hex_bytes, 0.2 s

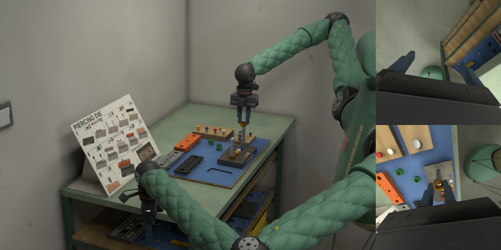R 234 801 2157, 0 100 0, 91 0 -42, 23. L -129 963 1552, 0 100 0, 0 0 100, 110. Base. Camera 960, 0 35 94, 100 0 0

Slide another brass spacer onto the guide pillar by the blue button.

7FE802828800800800FFF800800800800800800000800800800
